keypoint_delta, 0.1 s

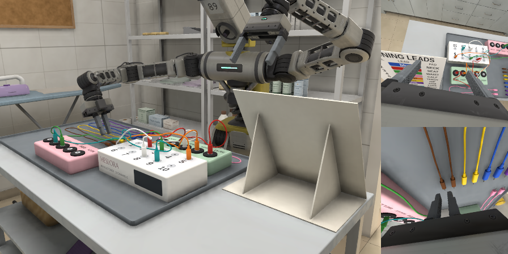R -325 326 1184, 35 87 -34, 70 0 71, 16. L 157 49 862, -48 79 -39, -64 0 77, 110. Base. Camera 388, 0 26 97, 100 2 0

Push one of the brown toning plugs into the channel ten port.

R491534509515487485515487485 L500500500 B500500500
